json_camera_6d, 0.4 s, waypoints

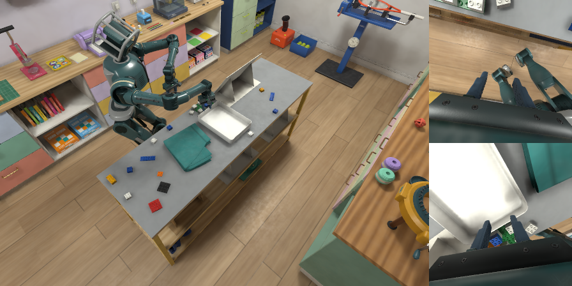R -55 -250 1708, 0 60 80, -90 35 -26, 42. L -315 -360 1784, -1 61 79, -69 57 -45, 54. Base. Camera 2114, 1 -60 -80
{"right": {"position": [-0.055, -0.250, 1.708], "rotation": [0.437, 0.723, -0.534, -0.899, 0.349, -0.263], "gripper": 0.042}, "left": {"position": [-0.315, -0.360, 1.784], "rotation": [0.727, 0.548, -0.413, -0.686, 0.572, -0.449], "gripper": 0.054}, "base": [0.000, 0.000, 0.000]}

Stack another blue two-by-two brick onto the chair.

{"right": {"position": [-0.046, -0.131, 1.617], "rotation": [0.002, 0.799, -0.601, -1.000, 0.001, -0.002], "gripper": 0.054}, "left": {"position": [-0.315, -0.360, 1.783], "rotation": [0.728, 0.548, -0.413, -0.686, 0.574, -0.448], "gripper": 0.054}, "base": [0.000, 0.000, 0.000]}
